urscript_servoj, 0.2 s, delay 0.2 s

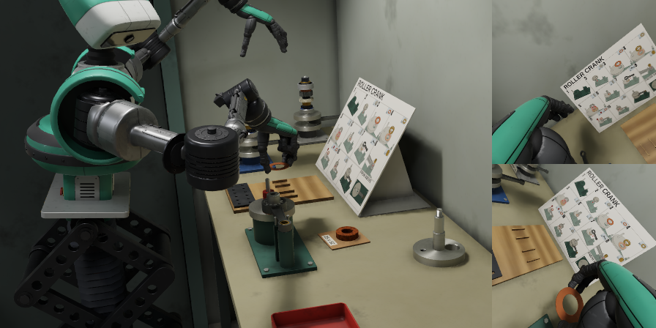R joints 85 52 -78 131 56 -70 50, 433 -55 164, 2 1 -100, 86 52 2, 48, tips 15 15 124, 24 77 125, 6 78 125, -10 43 57, -21 41 52. L joints 105 71 -60 112 82 -94 38, 480 294 384, 0 -1 -100, -100 1 0, 96, tips 15 12 123, 21 -106 124, 4 -106 125, -13 -107 122, -28 -104 102. Torso joints 229. Base. Camera 169 -1478 660, 12 94 -32, 98 -16 -8
servoj([1.4750, 0.9131, -1.3599, 2.2843, 0.9805, -1.2299, 0.8680]) # right
rq_move(128) # right
set_thumb([0.015, 0.015, 0.124]) # right
set_index([0.024, 0.077, 0.125]) # right
set_middle([0.006, 0.078, 0.125]) # right
set_ring([-0.010, 0.043, 0.057]) # right
set_little([-0.021, 0.041, 0.052]) # right
servoj([1.8336, 1.2422, -1.0466, 1.9497, 1.4357, -1.6389, 0.6566]) # left
rq_move(0) # left
set_thumb([0.015, 0.012, 0.123]) # left
set_index([0.021, -0.106, 0.124]) # left
set_middle([0.004, -0.106, 0.125]) # left
set_ring([-0.013, -0.107, 0.122]) # left
set_little([-0.028, -0.104, 0.102]) # left
set_torso([0.229])
set_base([0.000, 0.000, 0.0000])

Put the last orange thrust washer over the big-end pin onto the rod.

servoj([1.4338, 1.3053, -1.2709, 2.3643, 1.3621, -1.0050, 0.3004]) # right
rq_move(167) # right
set_thumb([0.016, 0.022, 0.124]) # right
set_index([0.023, 0.074, 0.124]) # right
set_middle([0.006, 0.074, 0.124]) # right
set_little([-0.021, 0.041, 0.053]) # right
servoj([1.8332, 1.2419, -1.0473, 1.9496, 1.4344, -1.6388, 0.6564]) # left
set_base([0.000, 0.000, -0.0003])
